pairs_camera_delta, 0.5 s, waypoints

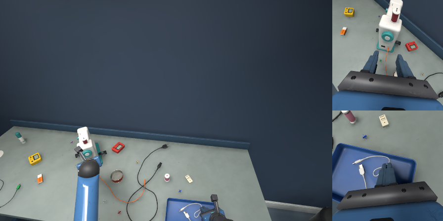R 184 491 792, -21 25 95, 95 -19 26, 2. L -388 263 826, -41 13 90, 84 -32 43, 50. Base. Camera 896, 0 -80 -60

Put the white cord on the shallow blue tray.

R: position x=+1 y=+0 z=+0 rotation rx=+0.0 ry=+0.1 rz=+0.0 grip=+26 | L: position x=+0 y=+0 z=+0 | base forward=+0 left=+0 turn_left=+0.0
